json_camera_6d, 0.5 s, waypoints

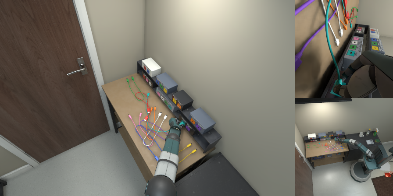R 217 168 1066, 70 9 71, -45 -72 53, 4, tips 16 32 123, 16 57 125, 7 45 62. Base. Camera 977, 3 -65 -76
{"arm": {"position": [0.217, 0.168, 1.066], "rotation": [-0.558, 0.691, 0.460, -0.453, -0.717, 0.529], "gripper": 0.004, "thumb": [0.016, 0.032, 0.123], "index": [0.016, 0.057, 0.125], "middle": [0.007, 0.045, 0.062]}, "base": [0.000, 0.000, 0.000]}

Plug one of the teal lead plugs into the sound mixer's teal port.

{"arm": {"position": [0.215, 0.167, 1.061], "rotation": [-0.549, 0.699, 0.458, -0.460, -0.710, 0.533], "gripper": 0.016, "thumb": [0.016, 0.023, 0.123], "index": [0.015, 0.068, 0.125], "middle": [0.007, 0.044, 0.067]}, "base": [0.000, 0.000, -0.002]}
